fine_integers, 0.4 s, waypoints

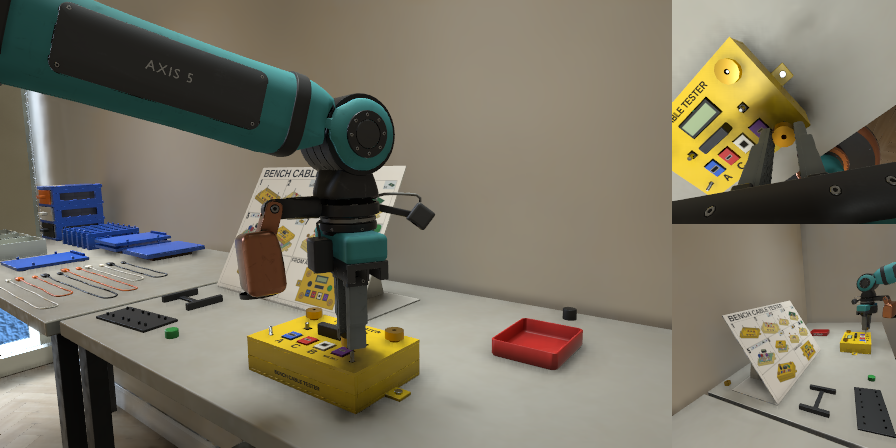R 508 -68 82, 0 0 -100, -33 -94 0, 23. Camera 160 -493 281, 61 78 -13, 79 -62 -3
50848,-6825,8235,-30951,5211,-61,2295

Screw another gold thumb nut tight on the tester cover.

50847,-6825,7435,-30950,5219,-69,1504
